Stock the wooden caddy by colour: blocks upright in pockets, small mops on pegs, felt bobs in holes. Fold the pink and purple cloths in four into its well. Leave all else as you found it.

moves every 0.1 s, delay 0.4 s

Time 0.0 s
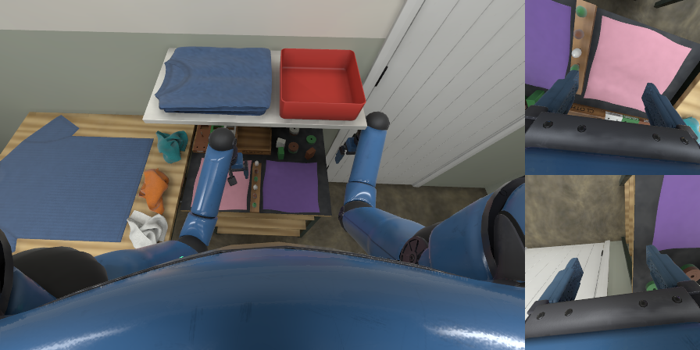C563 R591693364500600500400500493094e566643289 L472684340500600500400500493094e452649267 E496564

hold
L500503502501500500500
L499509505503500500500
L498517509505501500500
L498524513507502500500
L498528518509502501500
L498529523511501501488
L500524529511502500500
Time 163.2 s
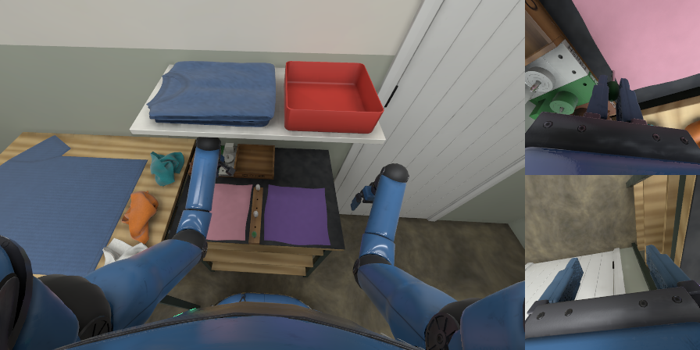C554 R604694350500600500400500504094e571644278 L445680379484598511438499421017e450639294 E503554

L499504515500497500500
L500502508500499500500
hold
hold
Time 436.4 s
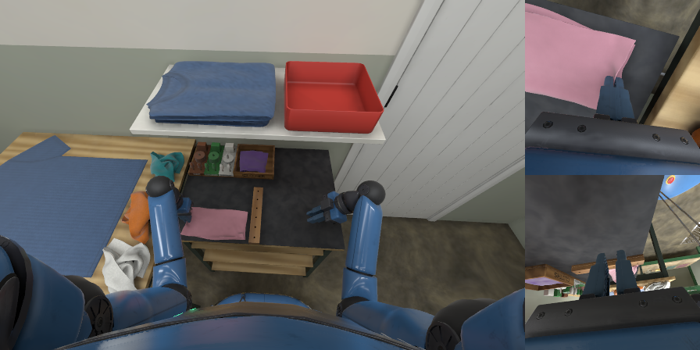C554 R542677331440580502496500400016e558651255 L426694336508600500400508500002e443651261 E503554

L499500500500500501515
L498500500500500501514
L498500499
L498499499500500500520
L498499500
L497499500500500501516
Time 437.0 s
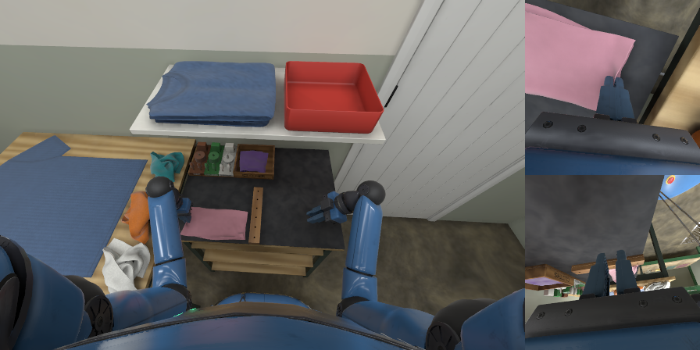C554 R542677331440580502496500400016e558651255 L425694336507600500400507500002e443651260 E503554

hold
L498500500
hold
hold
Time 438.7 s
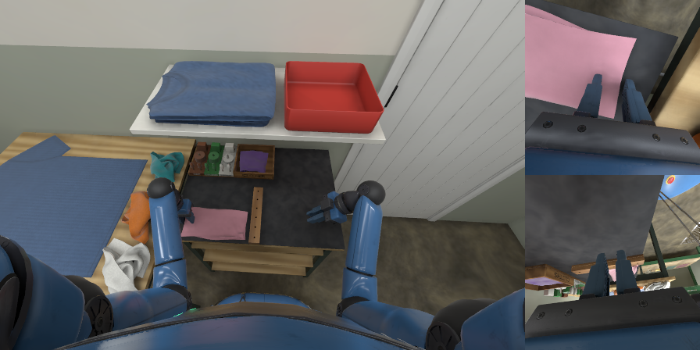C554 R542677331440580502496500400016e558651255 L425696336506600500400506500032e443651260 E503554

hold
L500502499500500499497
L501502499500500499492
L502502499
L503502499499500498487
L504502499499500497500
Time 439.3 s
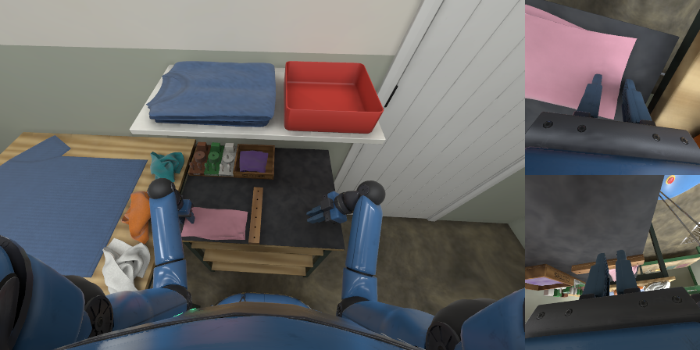C554 R542677331440580502496500400016e558651255 L425696336506600500400506500032e443651260 E503554

L504502500500500497493
L504502500500500497500
L504502499500500496500
L504502499500500496500
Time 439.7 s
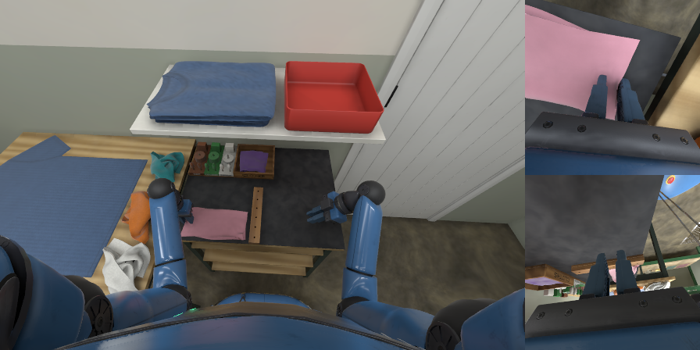C554 R542676331440580503494500400016e557651255 L426696338508600500400508502020e443651262 E503554

L504502499500500496500
hold
hold
L504502500499500498496
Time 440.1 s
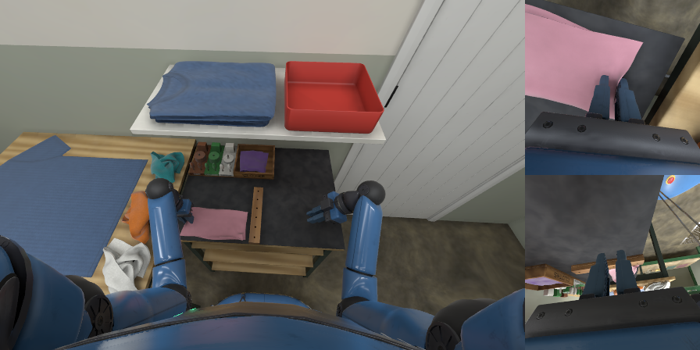C554 R542676331440580504494500400016e557651255 L427696338512599500401512502014e442651262 E503554

L505502500499500496490
L505502500500500495500
L504502499500501495500
L504502499500501495489
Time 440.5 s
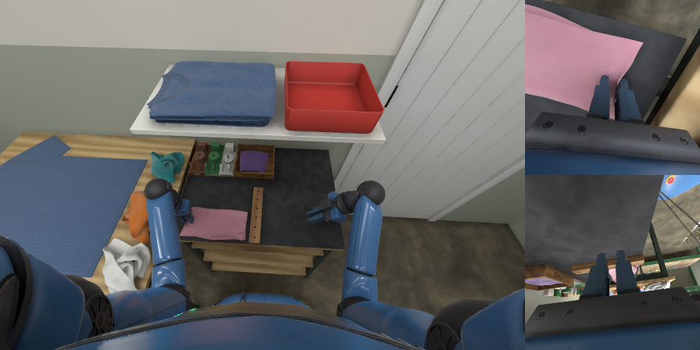C554 R542676331440580503494500400016e557651255 L427696338514599500401514502014e442651262 E503554

L504503499499500496500
hold
L500505498499500499500
hold
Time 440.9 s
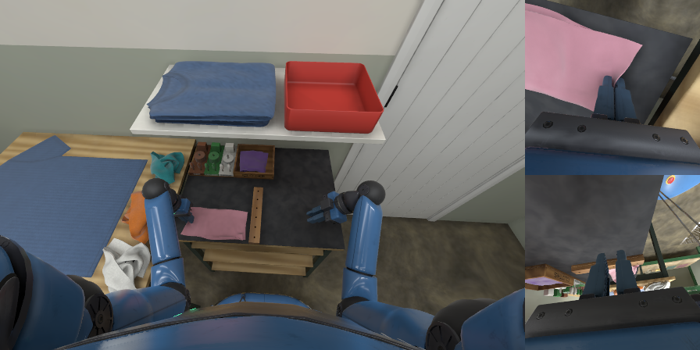C554 R542676331440580504494500400016e557651255 L429695338521598500402521503003e442650263 E503554

hold
hold
L500504497
L499503497
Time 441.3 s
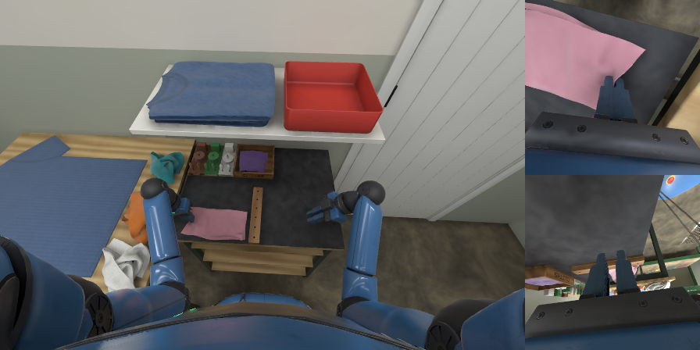C554 R542677331440580502496500400016e558651255 L429695336523597500403523501003e442651262 E503554

L499502497
hold
L499501498
L499500498
L499499499
hold
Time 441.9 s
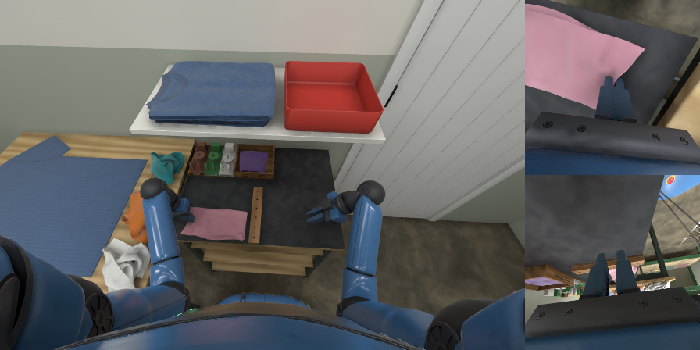C554 R542677331440580502496500400016e558651255 L429695336523597500403523501003e442651261 E503554

L500498500
L500497500
L500497500
L499497500
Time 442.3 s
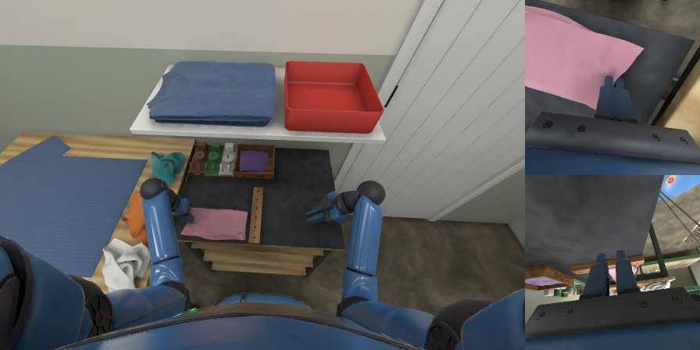C554 R542677331440580502496500400016e558651255 L429695335522597500403522501003e442651261 E503554

hold
L500498500
L500498500
L500497500
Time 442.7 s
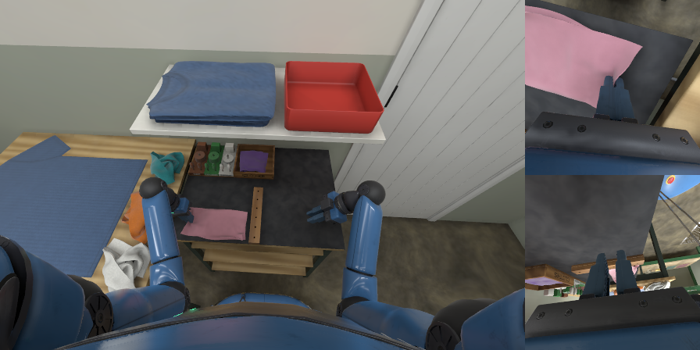C554 R542677331440580502496500400016e558651255 L428694335522597500403522501003e442651262 E503554

hold
hold
hold
L498500500
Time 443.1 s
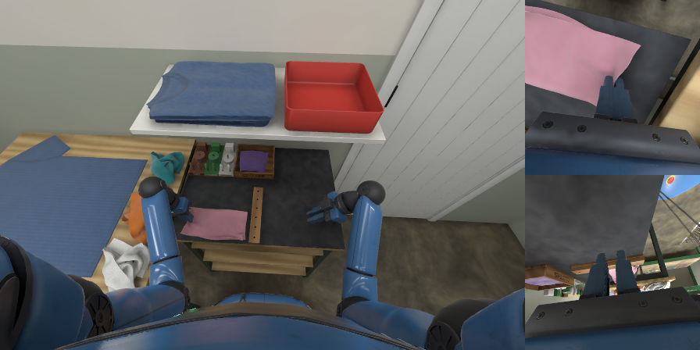C554 R542677331440580502496500400016e558651255 L428693335522597500403522501003e442651262 E503554

L496499500501499500500
L495497500
L495497500501500500500
L495497500501500500500
L495497500501500501500
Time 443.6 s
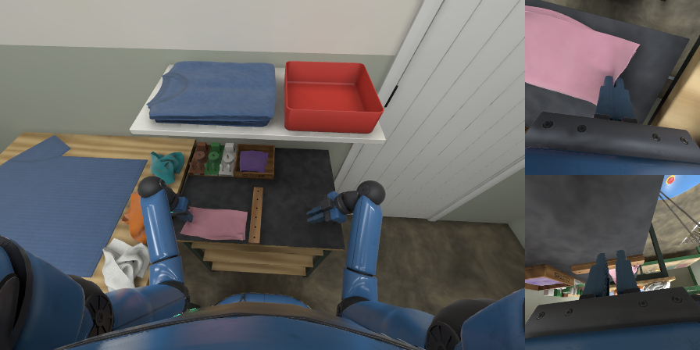C554 R542677331440580502496500400016e558651255 L428693335522597500403522501003e442651262 E503554

L494497500501500501500
L494497500
L495496500502499501500
L495496500
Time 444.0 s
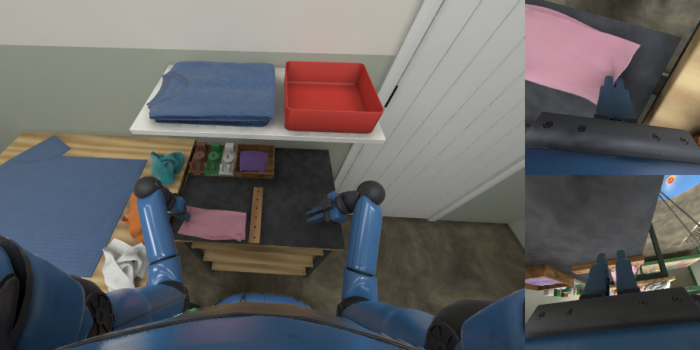C554 R542677331440580502496500400016e558651255 L426691336522597502403522501003e441651262 E503554

L495497500502500501500
L495496501502500501500
L495496500502499502500
L495496500
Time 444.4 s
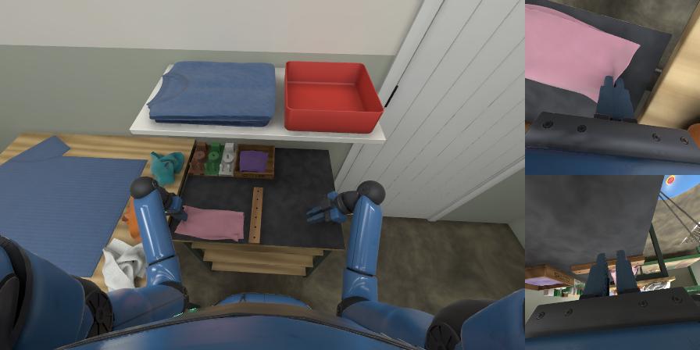C554 R542677331440580502496500400016e558651255 L423690335521598504402521501003e441651262 E503554

L496497500501500501500
L497497500501500501500
hold
hold
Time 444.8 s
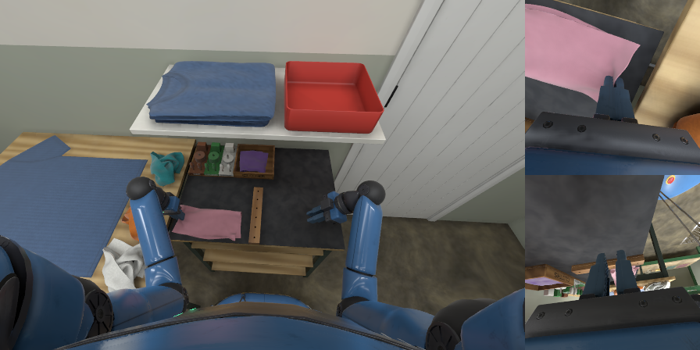C554 R542677331440580502496500400016e558651255 L421688336519598507402519500003e441651261 E503554

hold
L501499500
L503498500500500501500
L506496500501500502500
L507495499501500502500
L509495499500500503500
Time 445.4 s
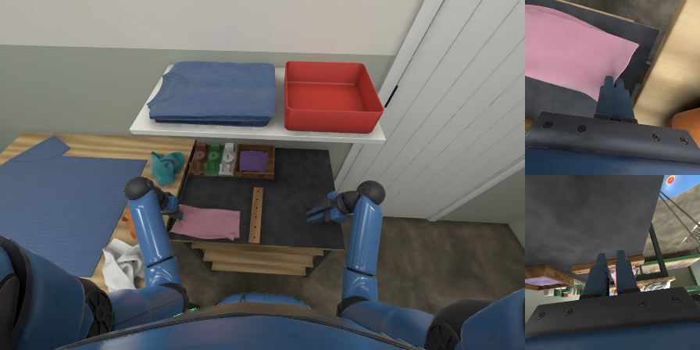C554 R542677331440580502496500400016e558651255 L420688336518598508402518501003e441651261 E503554

L510494500500500503500
L510494500500500503500
L509494499501500503500
L509494499501500503500
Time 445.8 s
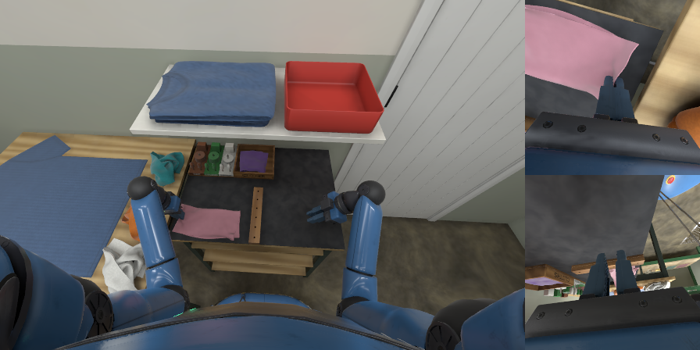C554 R542677331440580502496500400016e558651255 L422686335515598508401515501003e442651260 E503554

L510494499501500502500
L510494499501500502500
L510494499502500503500
L510494499502500503500
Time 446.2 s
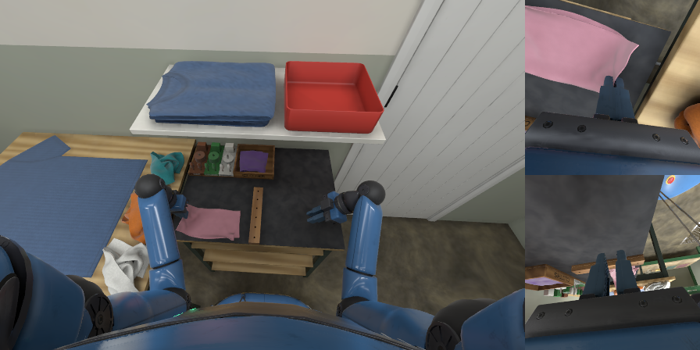C554 R542677331440580502496500400016e558651255 L426684335510599509401510501003e444651258 E503554

L510494499501500503500
L509494499501500503500
L509494499502500503500
L510494499502500503500
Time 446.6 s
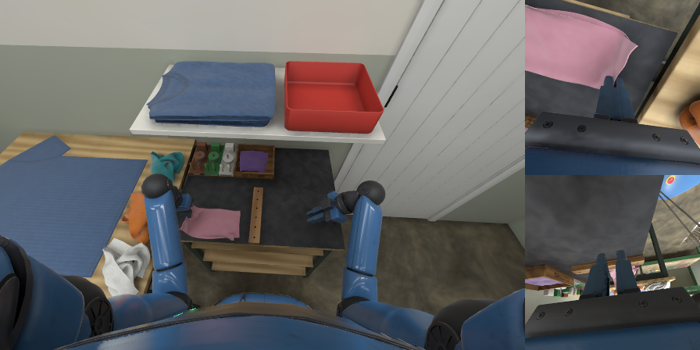C554 R542677331440580502496500400016e558651255 L431681335506599511400506501003e445652256 E503554

L510494500502500503500
L510495499502500503500
L510495499502500503500
L510494499502500503500
